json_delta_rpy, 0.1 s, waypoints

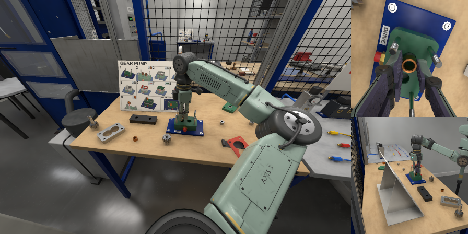R 702 67 930, 0 0 -100, 94 35 0, 19. Base. Camera 240 16 1295, 76 14 -63, 18 -98 0

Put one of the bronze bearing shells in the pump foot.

{"arm": {"position": {"x": 0.3, "y": -0.1, "z": -1.3}, "rotation": {"roll": 0.2, "pitch": 0.0, "yaw": 0.0}, "grip": 0.00}}
